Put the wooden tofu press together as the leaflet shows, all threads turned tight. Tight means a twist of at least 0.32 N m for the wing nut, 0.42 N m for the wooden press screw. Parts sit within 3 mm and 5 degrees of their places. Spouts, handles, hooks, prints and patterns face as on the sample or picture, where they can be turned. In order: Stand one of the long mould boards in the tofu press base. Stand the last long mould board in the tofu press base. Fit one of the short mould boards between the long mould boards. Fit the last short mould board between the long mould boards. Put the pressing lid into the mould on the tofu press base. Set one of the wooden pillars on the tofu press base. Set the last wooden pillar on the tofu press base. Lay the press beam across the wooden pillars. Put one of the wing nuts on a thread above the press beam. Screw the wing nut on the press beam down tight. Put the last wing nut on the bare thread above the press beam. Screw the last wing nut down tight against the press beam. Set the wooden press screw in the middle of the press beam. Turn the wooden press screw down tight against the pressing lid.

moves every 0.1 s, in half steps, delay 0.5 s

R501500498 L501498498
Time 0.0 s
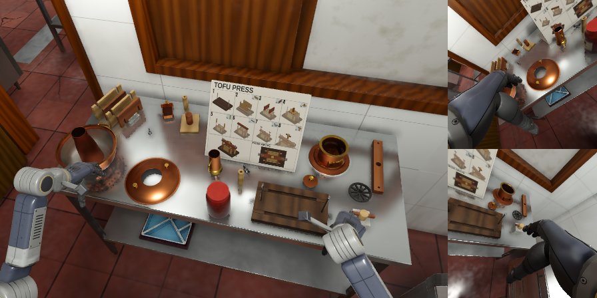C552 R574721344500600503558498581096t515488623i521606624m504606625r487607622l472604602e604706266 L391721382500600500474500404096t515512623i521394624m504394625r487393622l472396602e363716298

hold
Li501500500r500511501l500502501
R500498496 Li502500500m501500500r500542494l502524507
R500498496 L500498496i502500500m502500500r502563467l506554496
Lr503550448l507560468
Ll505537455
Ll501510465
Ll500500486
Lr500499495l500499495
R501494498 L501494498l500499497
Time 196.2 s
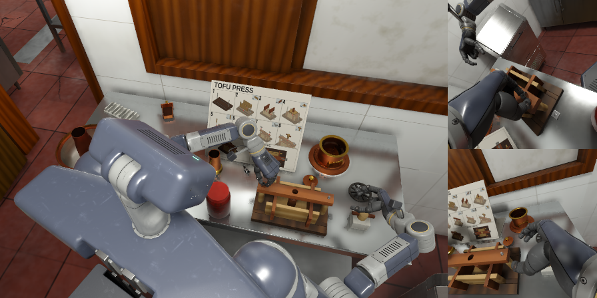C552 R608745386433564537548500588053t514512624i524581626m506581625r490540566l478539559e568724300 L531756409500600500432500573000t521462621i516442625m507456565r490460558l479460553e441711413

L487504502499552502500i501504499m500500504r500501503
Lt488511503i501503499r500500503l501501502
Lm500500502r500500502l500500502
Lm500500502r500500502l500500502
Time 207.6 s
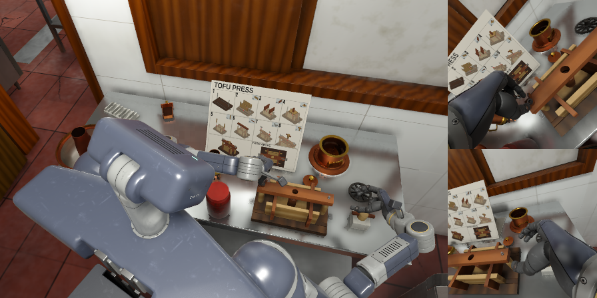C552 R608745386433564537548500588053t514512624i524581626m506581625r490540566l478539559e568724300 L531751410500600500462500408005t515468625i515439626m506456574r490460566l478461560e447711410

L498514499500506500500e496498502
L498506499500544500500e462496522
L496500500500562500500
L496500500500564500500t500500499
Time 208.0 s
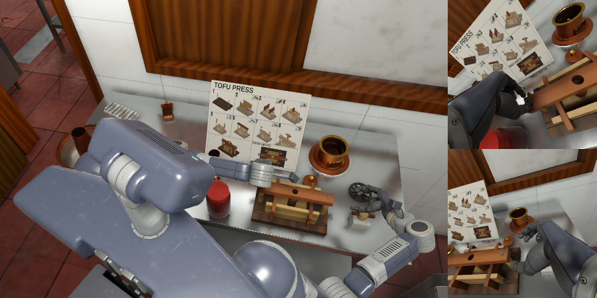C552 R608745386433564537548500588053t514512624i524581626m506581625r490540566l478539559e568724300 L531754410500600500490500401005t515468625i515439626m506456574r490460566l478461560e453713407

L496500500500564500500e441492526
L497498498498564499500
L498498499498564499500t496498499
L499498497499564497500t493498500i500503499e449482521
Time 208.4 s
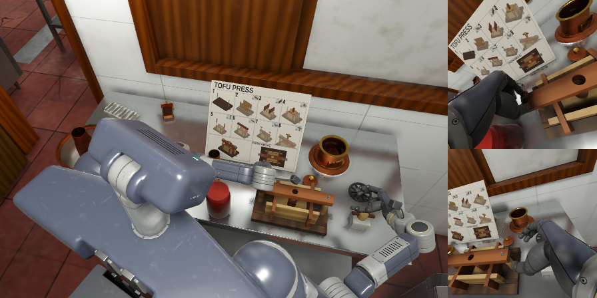C552 R608745386433564537548500588053t514512624i524581626m506581625r490540566l478539559e568724300 L531757409499600500486500401006t515468625i515438626m506456574r490460566l478461560e452713407

L501498494501566498500i501504499
L502498492500564500500i501505499
L502498492498542499500i501507498
L504498489499520497500t478499500i501508498
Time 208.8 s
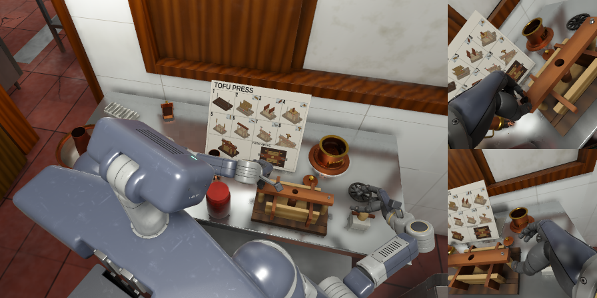C552 R608745386433564537548500588053t514512624i524581626m506581625r490540566l478539559e568724300 L530757410499600500442500418008t520469624i515436626m506456574r490460566l478461560e440712412

Lt474499500i501509498
L504498484t471499500i502509498
L504500484498502499500t468498499i502510497
L504500484498468499500t466498499i502511497e527510492
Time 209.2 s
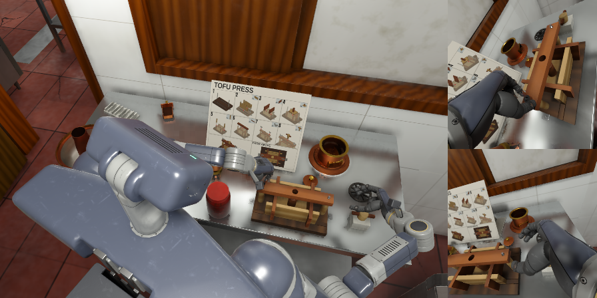C552 R608745387433564537548500588053t514512624i524581626m506581625r490540566l478539559e568724300 L530757411499600501413500451008t533468624i515434626m506456574r490460566l478461560e430708416

L504500484498432499500i502511497e555520481
L504500489500412500500t469497497i502512497e574524471
L501498494500412500500t472496495e578518468
L498484496500444500500t476495495
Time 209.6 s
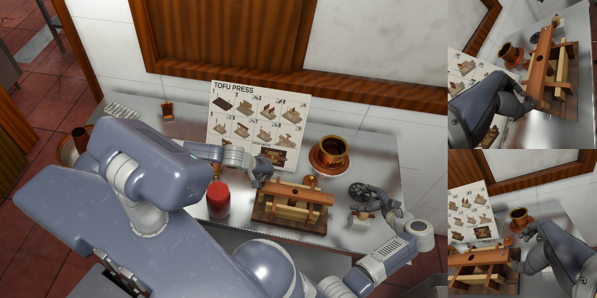C552 R608745386433564537548500588053t514512624i524581626m506581625r490540566l478539559e568724300 L530757411500600501411500455009t536469624i515435626m506456574r490460566l478461560e429708416

L494470499
L493458501t483495496i502511497
L493448501t484494496i502512497
L493456501t485492496
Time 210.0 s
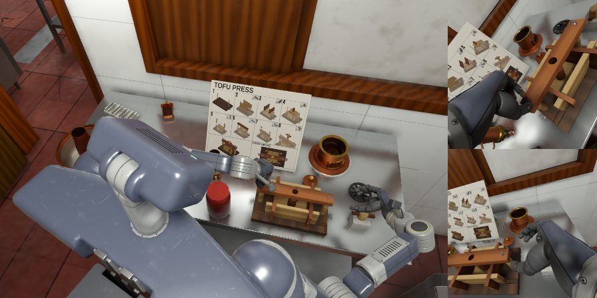C552 R608745386433564537548500588053t514512624i524581626m506581625r490540566l478539559e568724300 L531757410500600500441500420008t518470625i515437625m506456574r490460566l478461560e439712412

L494474499t492493497
Lt512501502i499495501
Lt515503503i498492502
Lt514503503i499492502
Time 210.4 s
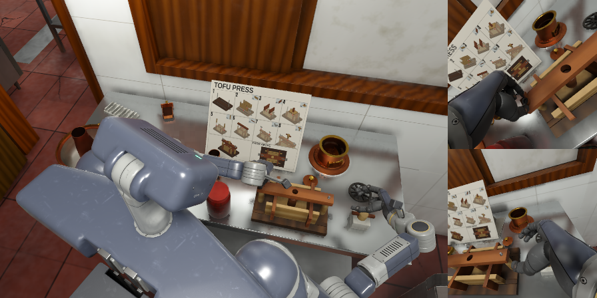C552 R609745387433564537548500588053t514512624i524581626m506581625r490540566l478539559e568724300 L531755409499600499462499407010t511471624i515436626m506456574r490460566l478461560e446712410

hold
Ri499501500
Rt501495501i498508501m499491497
Rt501486501i495516500m499471479
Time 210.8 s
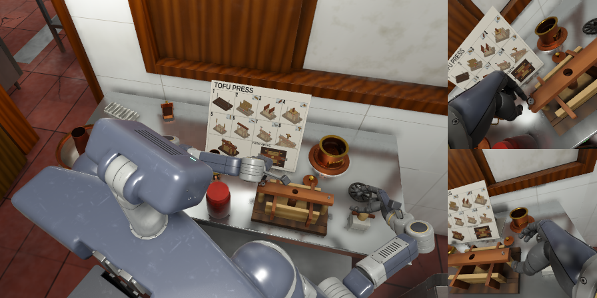C552 R608745386433564537548500588053t514512624i524581626m506581625r490540566l478539559e568724300 L530749409500600500462500408000t501465622i517447623m506456574r490460566l478461560e447710411

Rt500479499i494521498m500465460
Rt500482498i494516497m501477457
Rt500489498m501492476
Ri498503499m501498492
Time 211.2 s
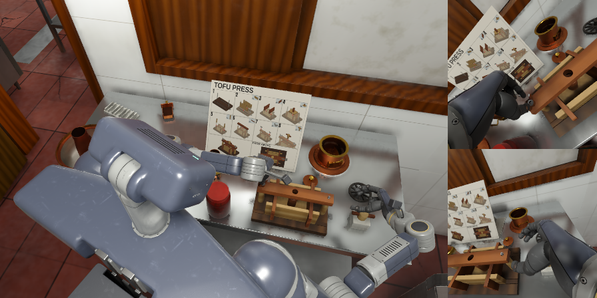C552 R608745386433564537548500588053t514512624i524581626m506581625r490540566l478539559e568724300 L531750410499600500462500408005t514468625i516439625m506456574r490460566l478461560e447710411

Rm500500495
hold
hold
R483500509499502497500t500512502i500492502 L491490504499500497500
